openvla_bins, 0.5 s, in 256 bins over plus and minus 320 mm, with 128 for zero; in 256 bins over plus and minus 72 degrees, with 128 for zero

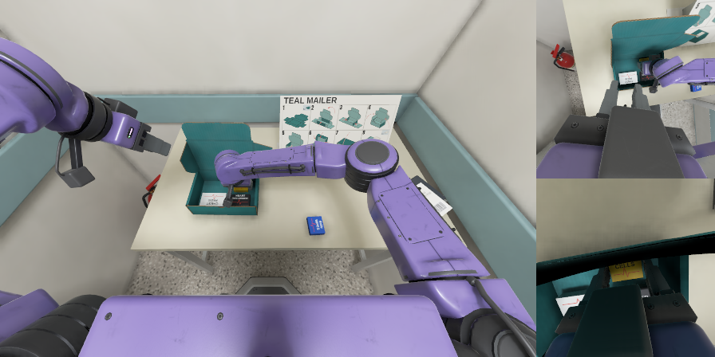R -104 29 691, 0 29 96, 100 1 -1, 62. L -247 -71 396, 15 13 98, 95 25 -18, 28. Base. Head 0 55. Camera 606, 0 -57 -82

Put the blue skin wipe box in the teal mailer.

128 121 118 128 128 128 167 128 128 128 128 128 128 76 128 128 128 128 128
